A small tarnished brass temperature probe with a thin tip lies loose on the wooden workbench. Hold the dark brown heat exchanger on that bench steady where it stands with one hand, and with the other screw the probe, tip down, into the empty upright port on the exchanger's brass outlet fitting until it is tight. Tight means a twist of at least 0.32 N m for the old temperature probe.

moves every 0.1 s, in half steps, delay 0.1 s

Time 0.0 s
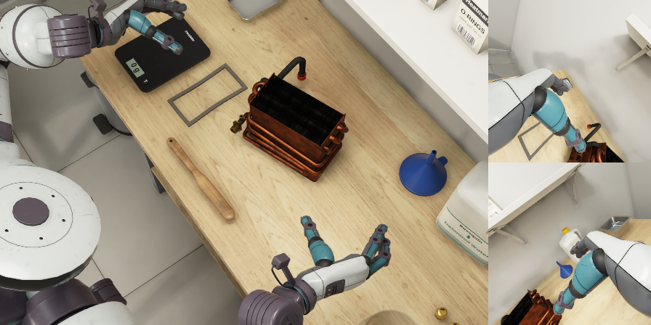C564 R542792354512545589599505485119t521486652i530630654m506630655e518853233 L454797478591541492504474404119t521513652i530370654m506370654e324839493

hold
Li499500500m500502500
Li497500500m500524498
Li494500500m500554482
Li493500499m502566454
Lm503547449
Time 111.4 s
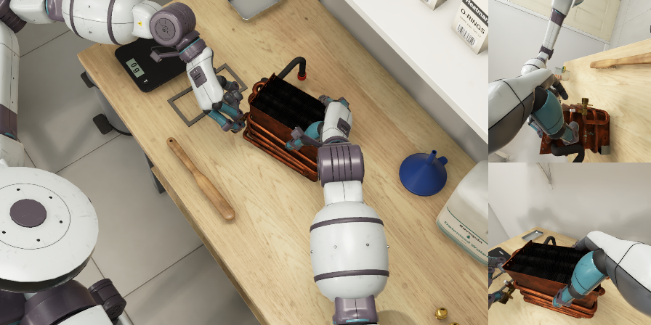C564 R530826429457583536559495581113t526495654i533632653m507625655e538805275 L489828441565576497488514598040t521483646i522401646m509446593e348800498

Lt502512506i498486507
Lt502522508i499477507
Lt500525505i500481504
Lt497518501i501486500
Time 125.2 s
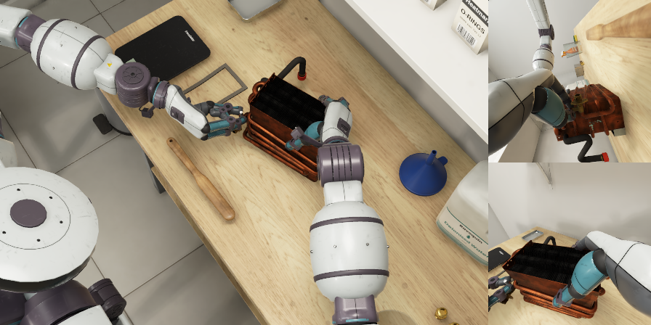C564 R530826429457583536559495581113t526495654i533632653m507625655e538804275 L488832440592527529466518592000t522454652i526429654m508446585e327807495

Lm500500496
hold
Lm500499497
hold
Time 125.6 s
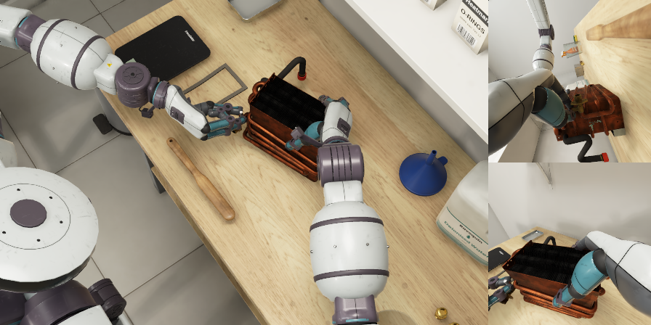C564 R530826429457583536559495581113t526495654i533632653m507625655e538804275 L488832440592527529466518592000t521454652i525429654m509446580e327807495

hold
Lm500499499
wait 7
L509506510494522503500
L509506516486546505500
L509504522480558505500e513498505
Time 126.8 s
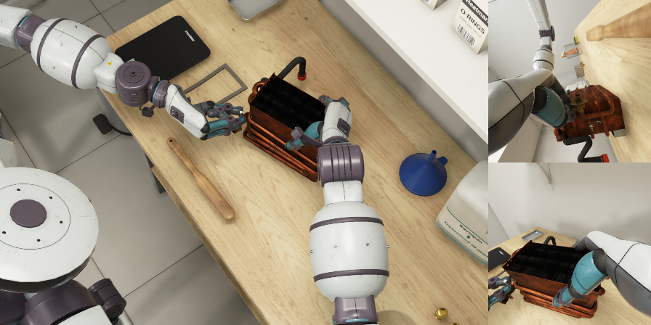C564 R530826429457583536559495581113t526495654i533632653m507625655e538804275 L488832440593528524471519594000t521455652i525430654m508444579e327806494

L510504520483562508500e540504512
L512504522487566509500e569494516
L513502520488568511500e597486517
L515502519490570509500t506474490e620482516
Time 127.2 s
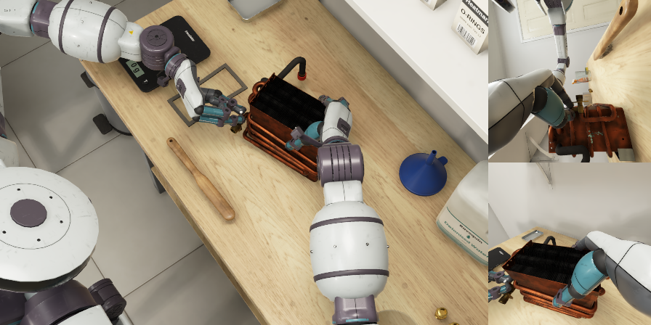C564 R530826429457583536559495581113t526495654i533632653m507625655e538804275 L488832441592532479512529595000t521452651i525428655m508444579e334805496

L516504518493574507500e641476510
L520504517497578506500t505475490i505532484
L528512510501582504500t503478491i504524489
L534514504500586503500t503484493i503520491e696496478
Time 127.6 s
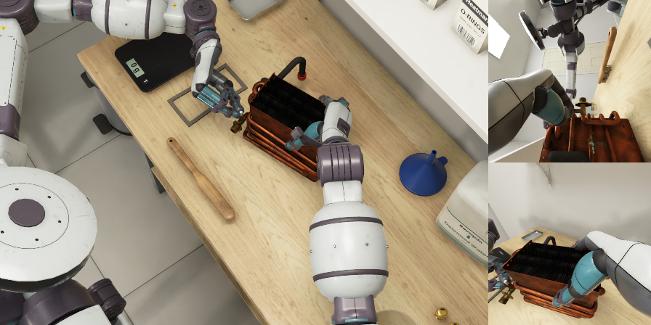C564 R530826429457583536559495581113t526495654i533632653m507626655e538804275 L487831443567534434556535575000t521445650i526435653m508444579e361801498

L530514500500568503500t504484493m500500501
L522512494500536503500t502509504i498493502m500502514
Lt502505503i496498501m500502512
R498552507 L512510495i497499500m500500508
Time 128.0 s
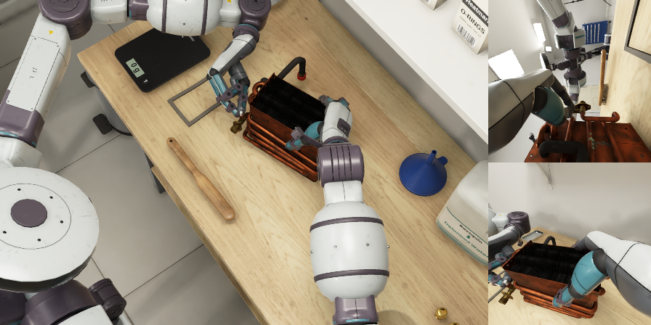C564 R530826429457583536559495581113t526495654i533632653m507625655e538804275 L488831444532535412583536544000t519445649i528435653m509445583e389801494

L513510494501500501500m500499500
R501552504
L512506492m500500499
L512502492
